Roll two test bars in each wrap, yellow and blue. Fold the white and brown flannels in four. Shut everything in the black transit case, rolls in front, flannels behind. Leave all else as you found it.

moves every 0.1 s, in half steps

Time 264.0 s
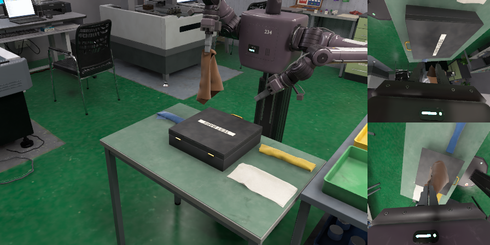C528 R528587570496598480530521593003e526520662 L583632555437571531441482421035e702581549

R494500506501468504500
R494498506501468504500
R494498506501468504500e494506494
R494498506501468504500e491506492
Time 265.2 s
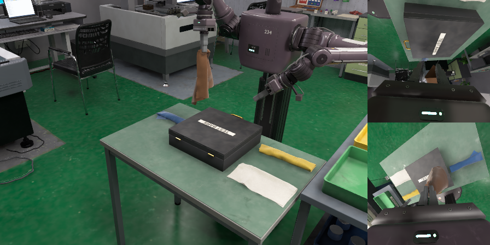C528 R524587571502598480453518587003e524521663 L582632554436570533441483421035e700581548

R496498506499464504500 L489498497504502501500
R494500506499464504500 L489498497505502503500
R494500506499464503500 L488498495505500503500
R496498506497464503500 L488498495505500503500
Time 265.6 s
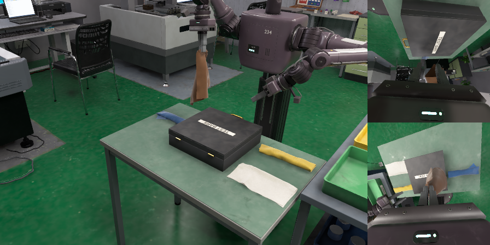C528 R523587572505598481431517571003e523521664 L579632553436568536440486421035e698579546

R494498506497464505500e492506496 L486496496505502503500
R494498506497464505500 L486498496505502503500
R493500504497464503500 L484498495505502503500
R496500506497464503500e497504497 L484498495507502502500
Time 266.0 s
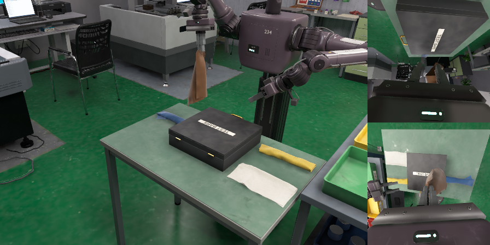C528 R522587572507598480414516549003e522522665 L576632551435565540440488421035e695578544

R496498508497464505500e492508494 L483496493507502502497
R496498506497464505500 L483496493505502503500
R493498504497466503500 L484498495505502503500
R494498506497466503500 L484498495507502502500
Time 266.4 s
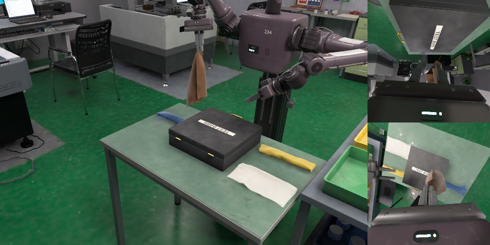C528 R521587572509598481404514524003e521522665 L572632549435562544438491422032e691577541

R496498506497466503500e492508494 L484496495507502502500
R496498506497466503500 L483496493508502504500
R496500506497466503500 L483498493508502504500
R496500506495468504500e497504497 L483498493505502503500
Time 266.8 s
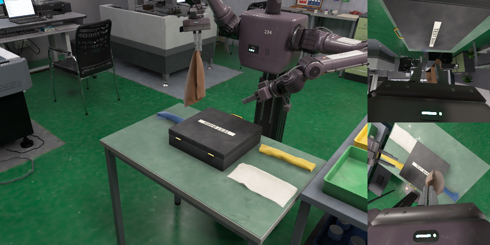C528 R519587573512597481401512498003e520523665 L569632547434557549437494422032e687577539

R496498506495468504500 L484496495505504503500
R494498506495470504500e494504494 L484496495505502503500
R495498504497470503500 L486496496505502503500
R495500504497470503500 L486498494507502502500
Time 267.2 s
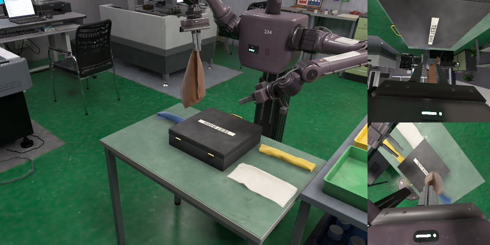C528 R518587573514597481404508474003e519523665 L565631545434554552436496424032e684576537

R497500505497474503500 L486498496505502503500
R499500504496484501500 L493498498
R499498504498494501500e494506494 L499496503501500502500
hold
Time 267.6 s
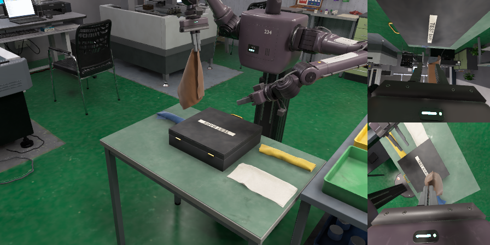C528 R518587573515597481408506462003e519524666 L563631544434552554435497424032e682576536

hold
hold
hold
hold
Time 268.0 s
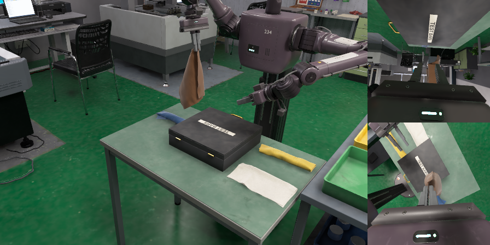C528 R518587573515597481408506462003e519524665 L563631544434552555435497424032e682576536

R500500506
hold
hold
hold
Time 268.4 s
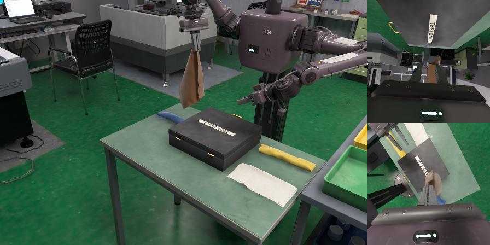C528 R518587574515597481408506462003e519524666 L563631544434552554435497424032e682576536

hold
hold
R499498503498488501500 L496498499502502499500
R497498503496476501500 L489498497504502501500
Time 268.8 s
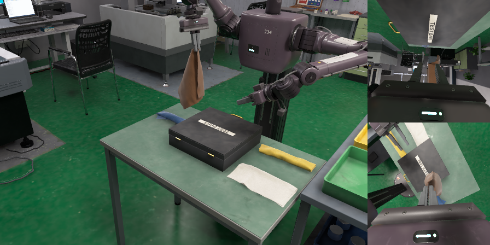C528 R518587574515597481409506459003e519524665 L563631544434551555435498424032e681576535

R495500504497472503500 L486498496505502503500
R496500506497472503500e497506490 L491498497
R496498506497472503500 L493498498503502501500
R496498506496472501500 L493498498503502501500
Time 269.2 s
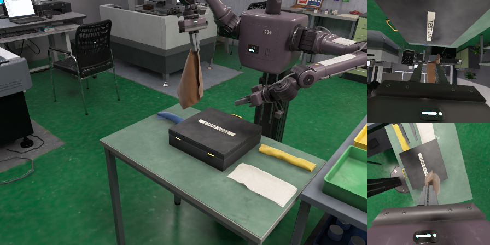C528 R516587574517597482420503441003e519524665 L561631542434549558434499425032e678577534

R497498505494472502500 L494498500503500501500
R497500505496476501500e498504492 L494498500503500501500
R497498505498482501500
R499500503498488501500e496508489
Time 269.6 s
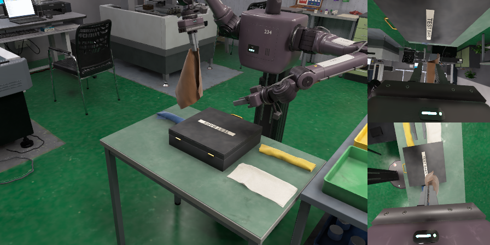C528 R516587574519597483432501427003e519524664 L559631542434547559433500426032e677577534

L499498503
R499498504
hold
hold
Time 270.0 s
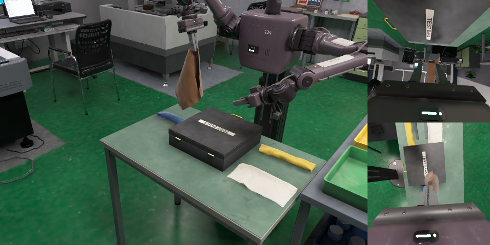C528 R516587574520597483433500426003e519525664 L559631542434547559433500426032e676577534

hold
hold
hold
hold
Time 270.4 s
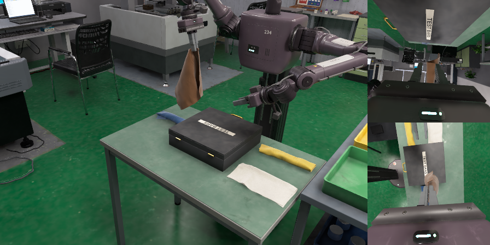C528 R516587574520597483433500426003e519525664 L559631542434547559433500426032e676577534

hold
hold
hold
hold
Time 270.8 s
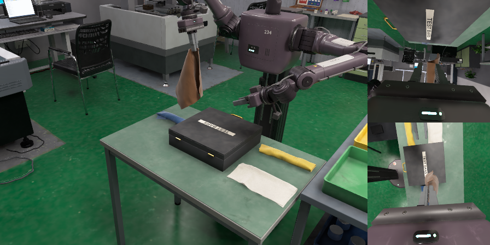C528 R516587574520597483433500426003e519525664 L559631542434547559433500426032e676577534

hold
hold
hold
hold
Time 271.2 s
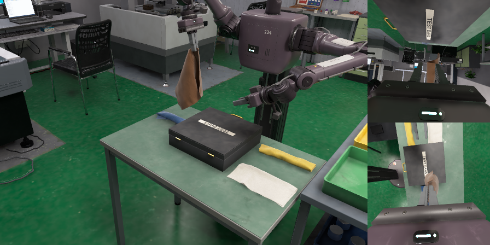C528 R516587574520597483433500426003e519525664 L559631542434547559433500426032e676577534

hold
hold
hold
R501500502500496500500 L497498505501502502500
R499500503500494500500 L492498507503502501500
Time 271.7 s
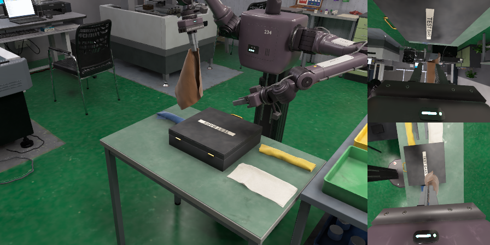C528 R516587574520597483434500425003e519524664 L559631542434547559433500426032e676577533

R499500503501490502500 L484498509503502503500e477496495
R498498501501486502500 L476496512506504504500
R498498501500482500500 L471496516506506504500
R496498499500478500500 L468496519506508506500
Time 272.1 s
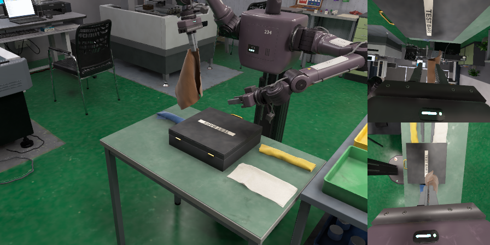C528 R515587573521597486443500418003e521523662 L553630544435542564430501429032e671577532

R496498499498476501500 L464496520509508508500
R497500499498476501500 L462496520509508508500
R497500499500476500500 L461496521507508508500
R497498499500474500500 L461496521507508508500
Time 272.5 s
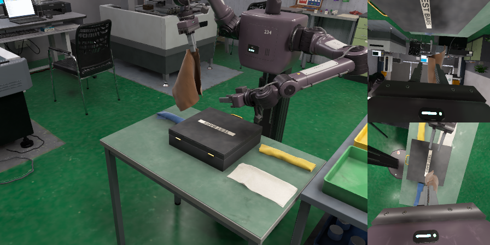C528 R514587572523597490460500409003e524522658 L545630548438534571425501434032e663580530

R496498499500476500500 L464496518509506508500
R498500501500478500500 L468496517509506508500
R498500501500480500500 L471496516506506506500
R498498501499484498500 L475496514504504505500
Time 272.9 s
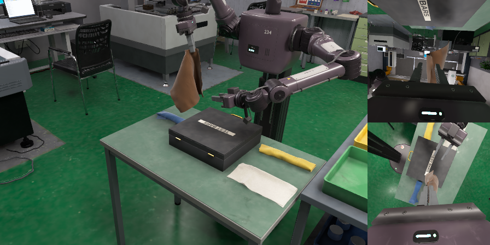C528 R513587572525597494475500403003e528521654 L538629551440527575422501437032e655584529

R499498503499490498500 L483496512504504505500
R501500502500492500500 L490498509
hold
L499498503
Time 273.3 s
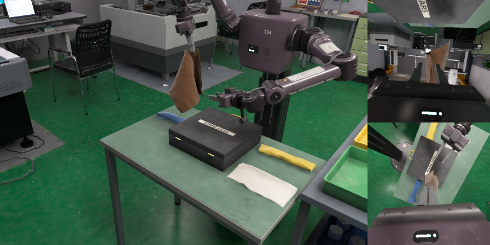C528 R513587571525597495480500402003e529521653 L536629552440524576421500438032e652586529

hold
hold
hold
hold
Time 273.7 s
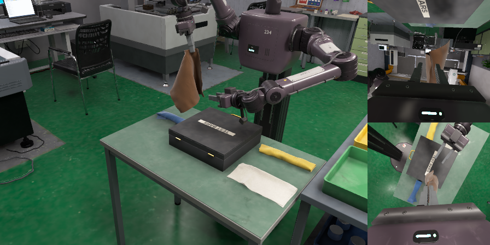C528 R513587571525597495479500402003e529521653 L535629552440524576421500438032e652586529

hold
hold
hold
hold
hold
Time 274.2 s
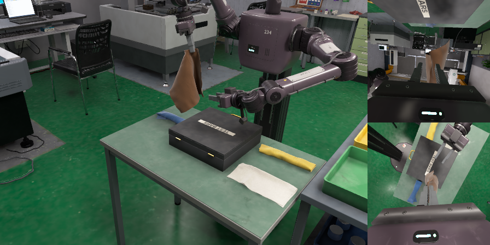C528 R513587571525597495479500402003e529521653 L535629552440524576421500438032e652586529

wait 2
L495500510
L487500519
L481500525
L479502526
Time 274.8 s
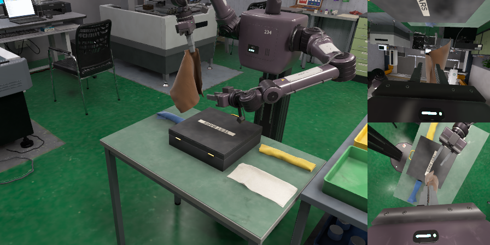C528 R513587571525597495479500402003e529521653 L533629555440524576421500438032e650587529

L479502526
L479502526
L483502524
L485502524
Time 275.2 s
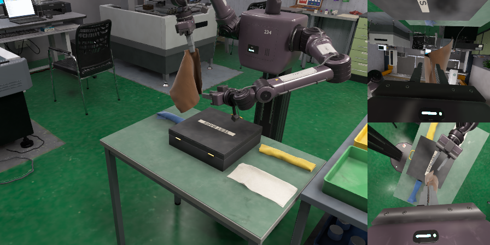C528 R513587571525597495479500402003e529521653 L528630560440524576421500438032e646588529

L485504524e480502502
L484504522e477502501
L486504521e479506500
L487506519e482506502
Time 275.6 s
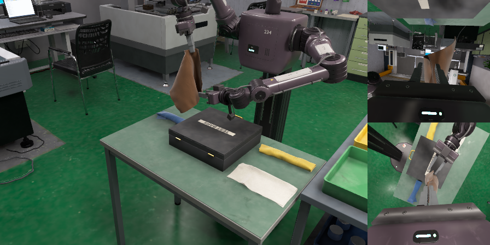C528 R513587571525597495479500402003e529521653 L525631565440524576421500438032e643589529

R501498504 L490504514
L495502510
hold
L501498504
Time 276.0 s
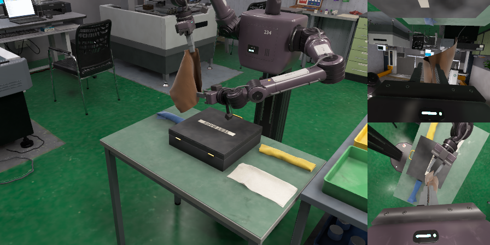C528 R513587571525597495479500402003e529521653 L523632567440524576421500438032e642589529

hold
hold
L501498502500500500493
hold
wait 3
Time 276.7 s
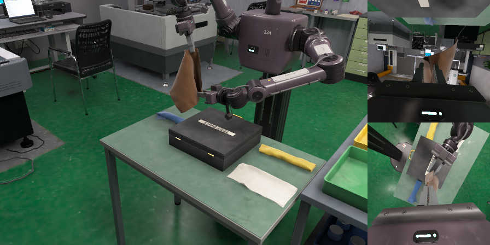C528 R513587571525597495479500402003e529521653 L523632566440524576421500438025e642589529

hold
L501500504500500500492
hold
L501498502500500500496
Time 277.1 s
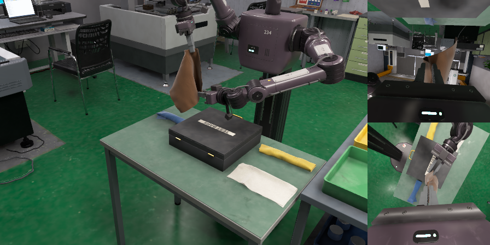C528 R513587571525597495479500402003e529521653 L523632567440524576421500438013e642589529

hold
L501498502498500501495
hold
L503498503500500500497
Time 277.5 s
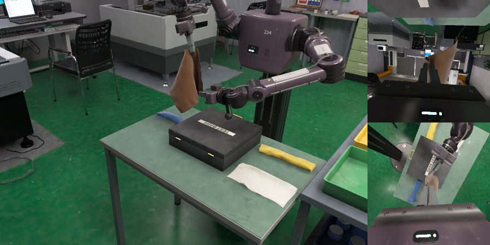C528 R513587571525597495479500402003e529521653 L523632567440525576421500438002e641589529

hold
L501498502500500500505
hold
L501500502500500500497
hold
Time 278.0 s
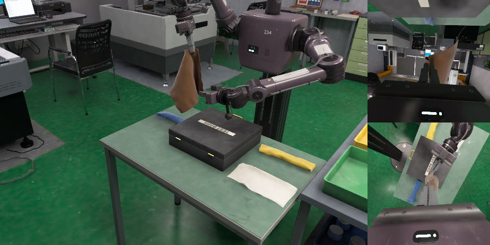C528 R513587571525597495479500402003e529521653 L523632567440524576421500438004e642589529

hold
hold
hold
hold
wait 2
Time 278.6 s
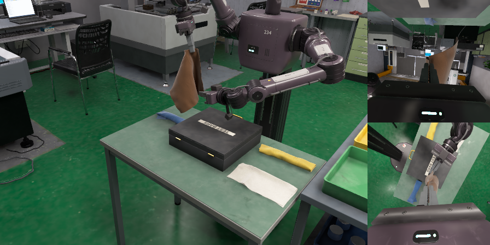C528 R513587571525597495479500402003e529521653 L523632567440524576421500438002e642589529

R500500500497502499500 L505498496497500497500
R499502498496502499500 L509498489494498494500
R497504499494504500500 L513498481491496492500
R499504498492504501500 L514496479489496491500
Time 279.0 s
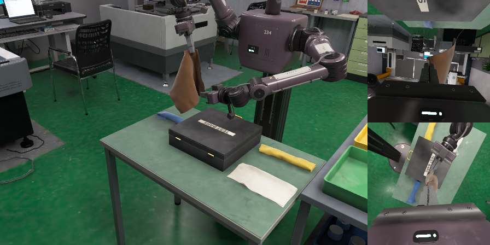C528 R513588570526596492477498403003e527522654 L525632564440530574422501437002e643586529

R499506498492506501500 L515496476487496487500
R499506496492506501500 L517496474486494488500
R498508494492508501500 L518494471486494488500
R498508494492508501500 L518494471485494486500
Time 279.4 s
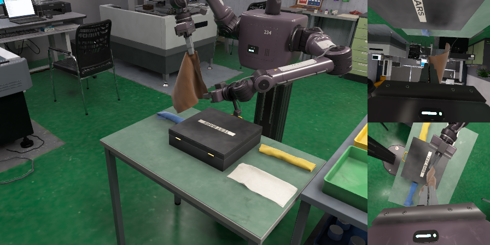C528 R512589569525596485472492404003e522524658 L528632557440542568425501434002e646580528

R498508494491508499500 L519494473482494485500
R498508494491508499500 L519492473482494485500
R499510496489508499500 L519490473483494487500
R498510494489508499500 L521488472483494487500
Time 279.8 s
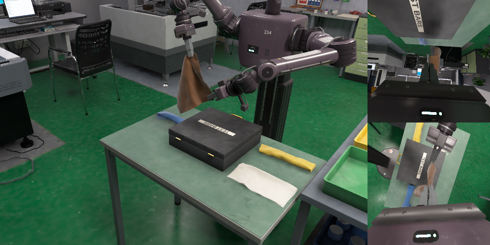C528 R512592567524594477467486407003e516527662 L532630551443557559428501430002e648572529

R498512494491510497500 L522488470481492485500
R499512492491510497500 L523484467478492484500e499454509
R498514492489510497500 L523482467478492484500e495454510
R498514494489510497500 L522480470478492484500e495458510
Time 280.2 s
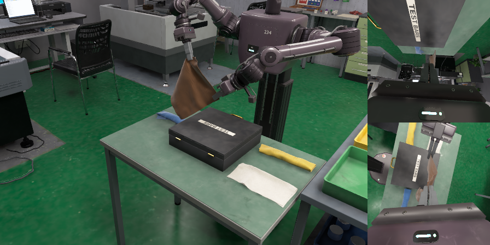C528 R511595565524592468459480411003e511531666 L537627543447571546432498426002e649563531

R500514494488510495500 L522480472476494485500e494458513
R500514494490512495500 L521478472477494486500e490458514
R498514494491510497500 L517476476479494486500
R500512494491508497500 L516476478479494486500
